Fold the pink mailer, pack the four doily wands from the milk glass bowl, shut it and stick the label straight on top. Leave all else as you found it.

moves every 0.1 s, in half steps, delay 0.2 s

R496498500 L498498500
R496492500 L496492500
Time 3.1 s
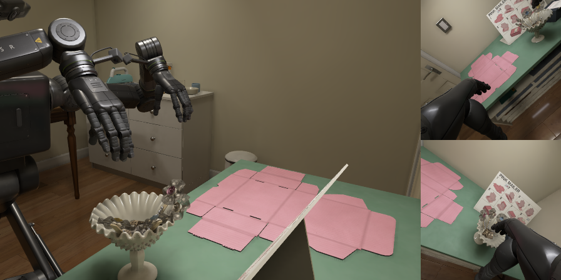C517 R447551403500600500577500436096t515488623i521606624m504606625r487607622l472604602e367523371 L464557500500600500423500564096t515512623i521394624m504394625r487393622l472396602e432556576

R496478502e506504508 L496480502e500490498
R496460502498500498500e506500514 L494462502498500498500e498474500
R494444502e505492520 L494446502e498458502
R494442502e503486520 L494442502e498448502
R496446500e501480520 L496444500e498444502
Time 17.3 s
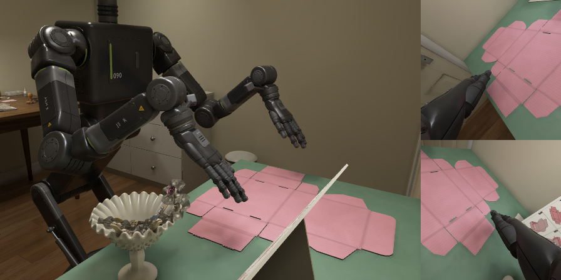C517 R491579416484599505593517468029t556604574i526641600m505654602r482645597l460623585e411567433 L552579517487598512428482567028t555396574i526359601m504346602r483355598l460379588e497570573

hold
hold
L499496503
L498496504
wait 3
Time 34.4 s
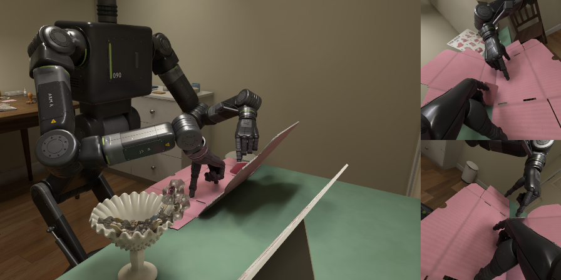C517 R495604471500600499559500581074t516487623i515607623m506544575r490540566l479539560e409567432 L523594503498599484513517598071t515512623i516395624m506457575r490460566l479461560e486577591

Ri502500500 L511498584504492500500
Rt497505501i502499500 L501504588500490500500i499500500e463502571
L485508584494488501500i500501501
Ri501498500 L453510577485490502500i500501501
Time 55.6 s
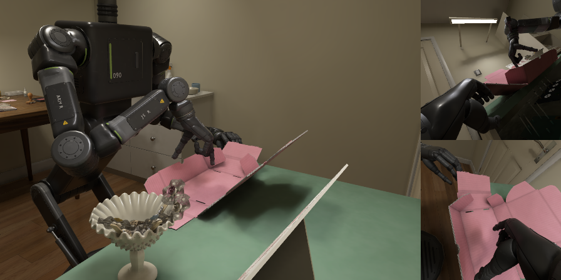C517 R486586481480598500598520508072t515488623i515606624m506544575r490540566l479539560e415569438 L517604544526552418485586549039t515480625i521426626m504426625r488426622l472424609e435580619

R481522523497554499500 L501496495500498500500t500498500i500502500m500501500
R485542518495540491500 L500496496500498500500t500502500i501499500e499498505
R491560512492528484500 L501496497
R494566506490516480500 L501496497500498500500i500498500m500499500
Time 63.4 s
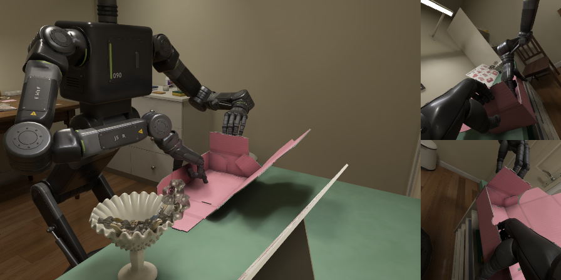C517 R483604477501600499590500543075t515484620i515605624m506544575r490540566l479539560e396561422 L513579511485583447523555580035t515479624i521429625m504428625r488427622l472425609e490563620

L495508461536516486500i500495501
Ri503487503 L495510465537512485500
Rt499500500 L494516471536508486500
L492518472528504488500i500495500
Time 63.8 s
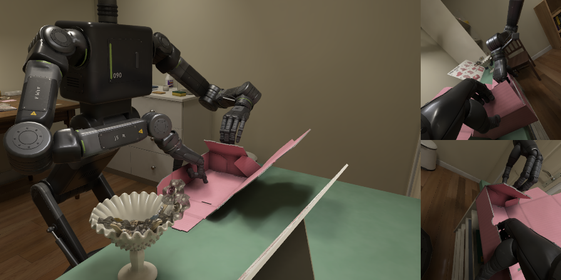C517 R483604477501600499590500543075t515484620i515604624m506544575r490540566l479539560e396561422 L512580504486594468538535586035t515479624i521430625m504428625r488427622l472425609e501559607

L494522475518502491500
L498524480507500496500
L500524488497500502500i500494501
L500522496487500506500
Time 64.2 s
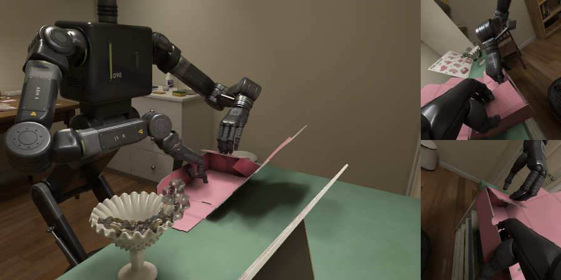C517 R483604477501600499590500543075t515484620i516605624m506544575r490540566l479539560e396561422 L511583500492599486543516589035t515479624i521429625m504428625r488427622l472425609e507557597

R492508498 L500518500487500506500
R492498498 L500520500491500505500i500498500r500501500l500502500
R494486501498506508500 L499520498495500503500t500493500i500504500m500501500r500505500l500505500
R493478509500522507500t500502502i501489503 Lt500490499i500507499m500502500
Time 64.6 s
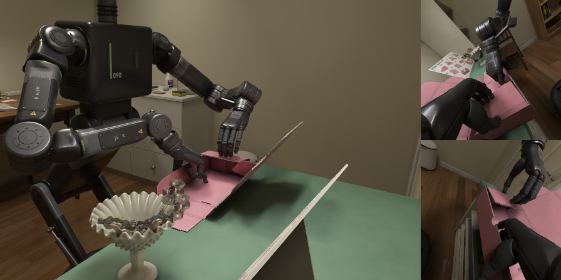C517 R482604477501600499590500543075t514484620i516605624m506544575r490540566l479539560e396561422 L511585498492598482543520588039t516480624i521425626m504428625r488427622l472425609e505559598

R496468516499538505500t501503502 Lt500489499i500508499
R496458521499550503500t501503502i498508499 Lt499488498m500502499
R500438519498550501500i498512497 Lt500490498i500506499m500503499r500502500l501502500
R505414516500544500500i498512497 Lt500496500i500503500m500501500
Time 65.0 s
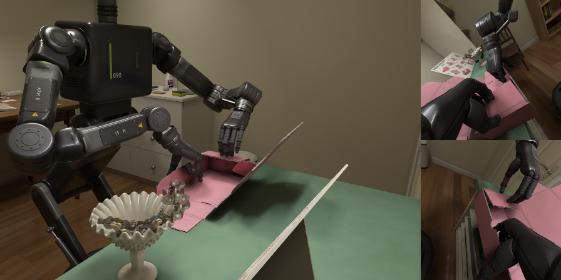C517 R481601478497600499595503532066t514487623i518592627m506544575r490540566l479539560e397563424 L511585498491598481543521588031t516475624i521429625m504430625r488432622l472430609e505559598

R524398504500534500500e577488515 Lt499499500i500502500
R549396489500526500500 Lt499501501i500501500m500498501
R580404473499518498500 Lt499502501i500500499
R605414460499512498500 Lt499503501i500499500
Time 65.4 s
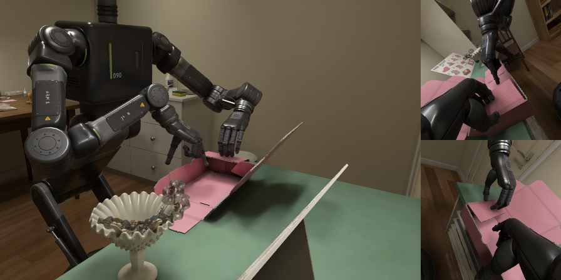C517 R482586482497600500600503503071t515488623i516604624m506544575r490540566l479539560e406565429 L511586498491598480543522588027t516472623i521430625m504431625r488434622l473432609e505559598

R620420451500508496500 Lt499504501
R626422445500506496500
R626422445499506494500
R624424446499506494500 Lt499505501m500499500
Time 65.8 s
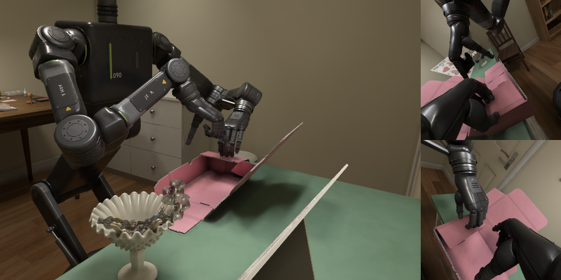C517 R500569475498600500600502493071t515488623i515604624m506544575r490540566l479539560e424557430 L511586498491598480543522588028t516473623i521430625m504430625r488434622l473432609e505559598

R624428446499508494500i500502499 Li500498500
R623436445499506494500
R620454444500504496500
R617476442500502496500 Li500498501
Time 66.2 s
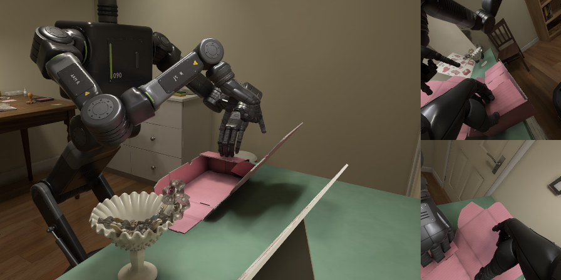C517 R524555465501600500599499488071t515488623i515604624m506544575r490540566l479539560e439544433 L511586498491598480543522588028t516473623i521430625m504430625r488434622l473432609e505559598

R606500443500502496500
R593518449
R563536462
R530552480
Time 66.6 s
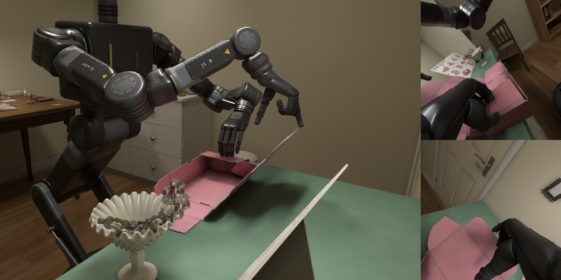C517 R546549455502600500599498486070t515488623i515602625m506544575r490540566l479539560e451532440 L511586498491598480543522588028t516473623i521430625m504430625r488434622l473432609e505559598

R505550492
R496532498
hold
hold
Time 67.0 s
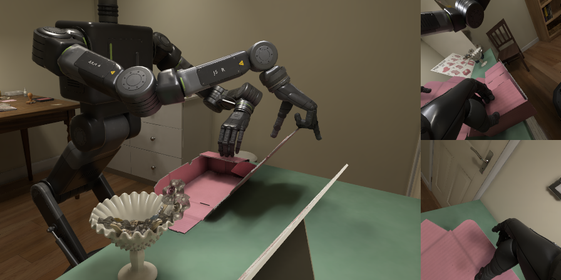C517 R554557451503600500599497486070t515488623i515602625m506544575r490540566l479539560e454531445 L511586498491598480543522588028t516473623i521430625m504429625r488434622l473432609e505559598

hold
R472492512e483510480
R445482526m501499500
R424468536
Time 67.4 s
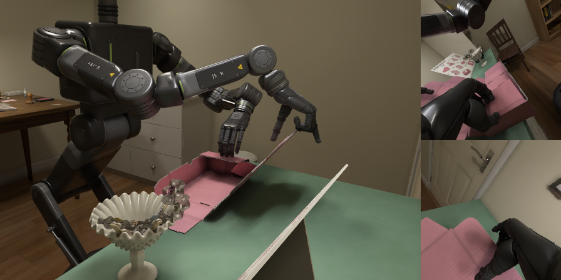C517 R554558451503600499599496486070t515488623i515602625m506544574r490540566l479539560e453532444 L511586498491598480543522588028t516473623i521430625m504429625r488434622l473432609e505559598

R417466541
R414464543m500499502
R412466544
R412468544
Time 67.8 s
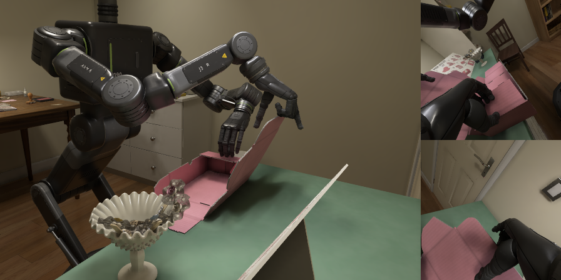C517 R541550458505600499599495486070t515488623i515602625m507544572r490540566l479539560e448535438 L511586498491598480543522588028t516473623i521430625m504429625r488434622l473432609e505559598

R412470544m500499503
R414474543
R420478539
R432486531e489504490
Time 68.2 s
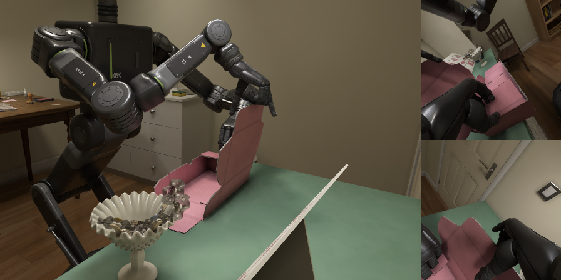C517 R525544467504600499599496486070t515488623i515602625m507543575r490540566l479539560e443539434 L511586498491598481543522588028t516473623i521430625m504429625r488434622l473432609e505559598

R444492527m500501499
R451494523
R455494522e492496491
R471496513i500505498e495494491
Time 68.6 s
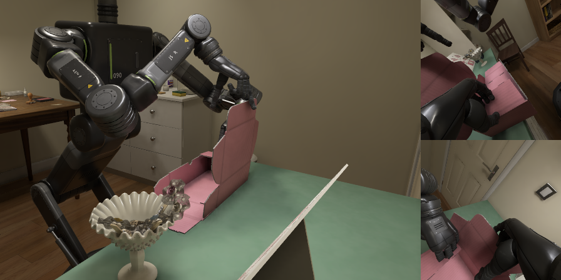C517 R513542473504600499599496486070t515488623i515602625m507543575r490540566l479539560e441540432 L511586498491598481543522588028t516473623i521430625m504429625r488434622l473432609e505559598

Re499492494
Ri499506498
R499500498
R499500498i500505498
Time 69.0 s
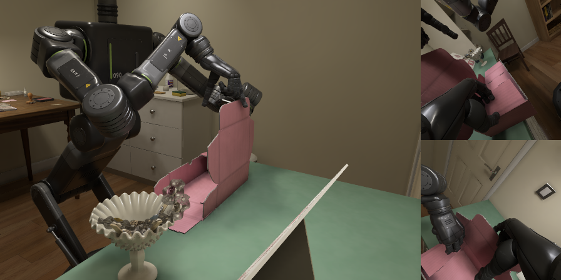C517 R508541476504600499599496486071t515488623i515603625m507544574r490540566l479539560e439540431 L511586498491598481543522588029t516473623i521430625m504429625r488434622l473432609e505559598

Ri501500500
hold
Ri500499500 L493514497506502499500t499506501i500498500m500498500r500498500l500499500
L490512495520502490500t499510501i500494500m500494500r500492500l499493500
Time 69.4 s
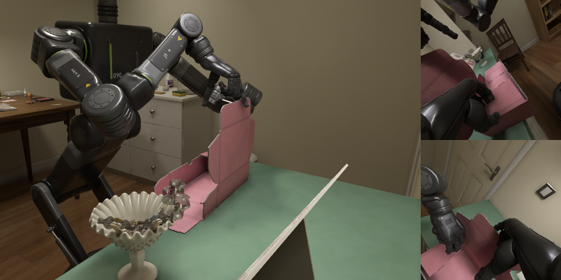C517 R508541476504600499599496486072t515488623i515606624m507544574r490540566l479539560e439540431 L511586498491598481543521588029t516473623i521430625m504429625r488434622l473432609e505559598

L485508490531502486500t499514501i500490500m500491500r500489500l500489500
L485504490536502483500t499514501i500490500m500491500r500489500l501489500
Ri500505498 L488500496531502486500t500514501i500491500r500491500l501492500
Ri500506498 L492496498521500488500t500505500i500494500m500496500l500494500
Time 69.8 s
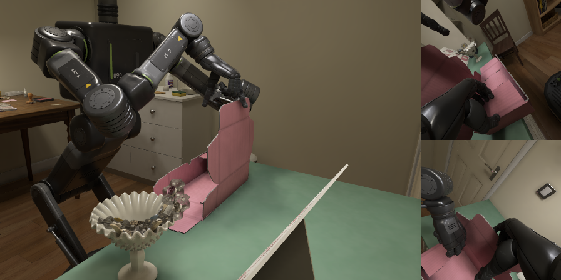C517 R508541475503600499599496486070t515488623i515602625m507544574r490540566l479539560e440540431 L510587497497600495545506589043t515481624i521423625m504423625r488425622l472423610e507557594

Ri500505498 L495500503510500494500
Ri500503499 L499504505m500498501
L500510504491500505500
Ri500499500 L500518504477500512500t500499500i500501500
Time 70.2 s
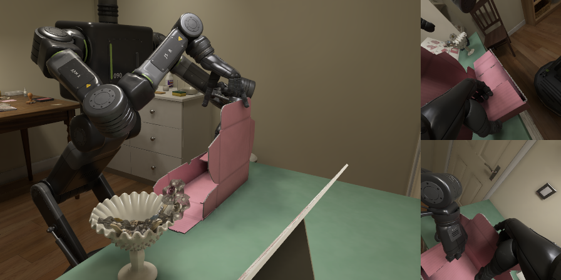C517 R508541475504600499599496486072t515488623i515606623m507544574r490540566l479539560e440540431 L510587497504600507545492589057t515489624i521416625m504418625r488418622l473416610e510555588

L501524506468500517500i500502500
L500526507462500518500
L500522504469500514500i500502500
L499514503482500509500
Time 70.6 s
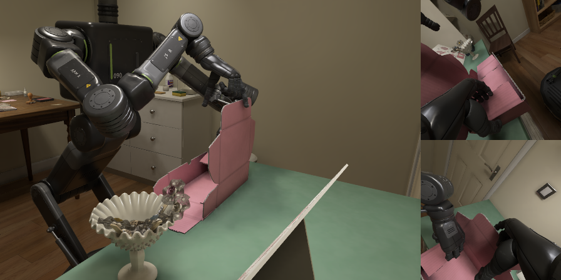C517 R508541475504600499599496486072t515488623i515605623m507544574r490540566l479539560e440540431 L510589498497600496545505589056t515488624i521416625m504418625r488418622l473416610e507558593

hold
hold
hold
hold
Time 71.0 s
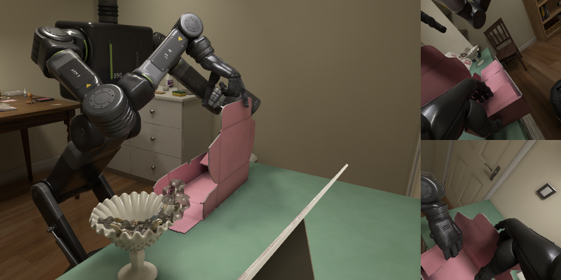C517 R508541475503600499599496486072t515488623i515606623m507544574r490540566l479539560e439540431 L510592498490598482545521587055t515488624i521418625m504417625r488418622l473416610e503561598

hold
Lm500501500
Lt500499500i500501500r500501500
L499502498t500493500i500507500m500507500r500507500l500505500
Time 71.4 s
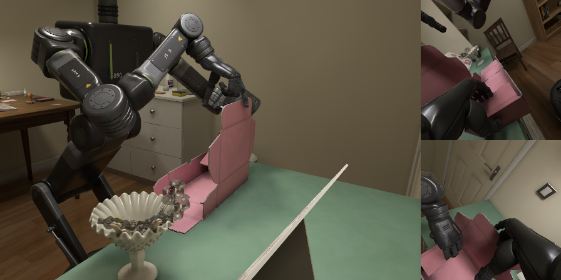C517 R508541475503600499599496486072t515488623i515606623m507544574r490540566l479539560e439540431 L510592498490598482545521587055t515488624i521418625m504417625r488418622l473416610e503561598

L503506498502502499500t500488500i500512500m500512500r500512500l500511500
L506508499503504498500t500488500i500512500m500512500r500511500
L506508499503504498500t500494499i500499500m500499499r500500499l500502499
L503510498503504498500
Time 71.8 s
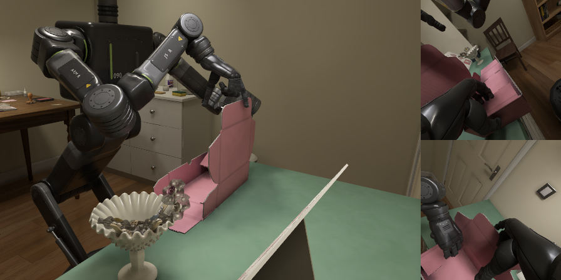C517 R508541475504600499599496486072t515488623i515606623m507544574r490540566l479539560e440540431 L510593498491598482545520587044t515483624i521426625m504423626r488427622l472423610e503561598

L502512499507504496500t499491499i500502499m500501499r500497500l500498500
L500514500510502494500t499493500i500506500m500505500r500505500l500505500
L499514498514500492500t499495500i500507500
L499514498514500492500t500496500r500504500
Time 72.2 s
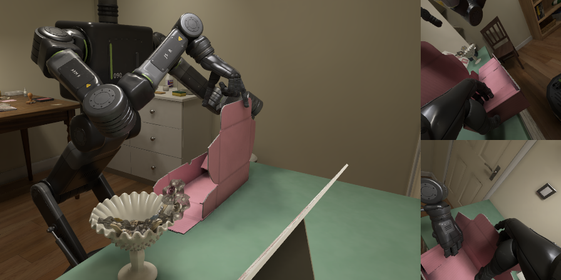C517 R508541475504600499599496486072t515488623i515606623m507544574r490540566l479539560e440540431 L511595498492599486548516586039t515478624i521425625m504423625r488426621l472423609e504561596

L497514499512500493500t500495499i500505499m500502500r500503500l500503500
L498518501510500494500t500494499m500502500
Ri501498501 L499518503510500494500t500494499
Ri500499501 L499520503510500497500t501493499i500503500m500502500l500501500
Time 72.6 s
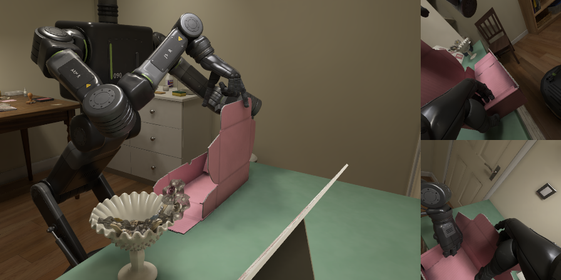C517 R508541475504600499599496486072t515488623i515606623m507544574r490540566l479539560e439540431 L512597498497600494548507587032t515476624i521430625m504427625r488431621l472430609e505560594

L498518504510500497500t501493499i500504500r500501500l500501500
L497514502507500496500t501493499i500505500m500502500l500502500
Lt500492498i500506499m500503499r500502500l500502500
Lt500491498i500506499m500503499l500502500
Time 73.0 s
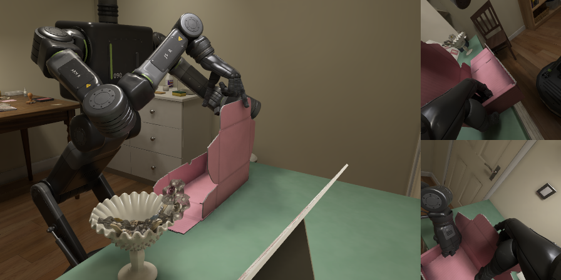C517 R508541475504600499599496486072t515488623i515606624m507544574r490540566l479539560e440540431 L512601499499600500548501588026t515472623i521432625m504429625r488432621l472431609e506560592

Lt501490498i499507499m500503500l500502500
L497502499t501489498m500503500r500502499
Ri501500500 Lt501487497i499508498
L499504503t501486496
Ri500501500 L501506506t501483495i500511497m500504499l500502500
L502508508t502482495
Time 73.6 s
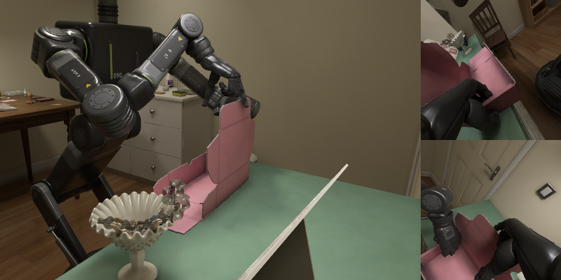C517 R508541475504600499599496486072t515488623i515605624m507544574r490540566l479539560e440540431 L512601499500600500548500587022t515471624i521434625m504433625r488434621l472434609e506560592

L502508508i500512497m500505499
L502510511t502482494i500513496m500505498r500502500
R500498500 L503510512
R503498498 L503510512t502481494i499515496m500506498
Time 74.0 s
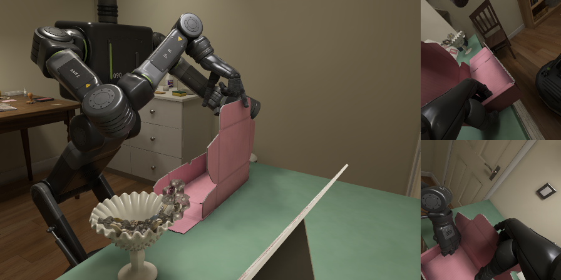C517 R508541475504600499599496486072t515488623i515606624m507544574r490540566l479539560e439540431 L513601500500600500549500587020t515469623i521434625m504433625r488434621l472436609e506560593

R511498491 Lt502480493m500507498r500503499
R526498477500502500500 L502510508
R539494465 Lt502478492i500517495r500504499
R538478466500502500500
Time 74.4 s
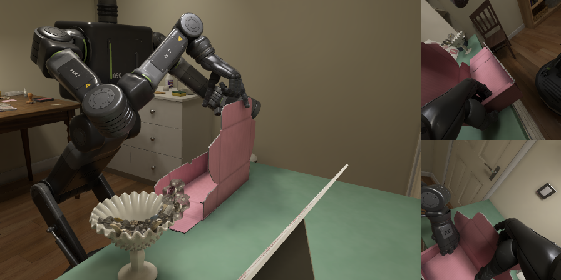C517 R508541475504600499599496486072t515488623i515606624m507544574r490540566l479539560e440540431 L513601501500600499549500587020t515468623i521434625m504433625r487434621l472436609e506560594

R528456476 Lt502477491i499518494m501508497
R511428491 Lt502476490i499518494
R500422500e520440495
R495446503e512454493 Lt502476490r501503499
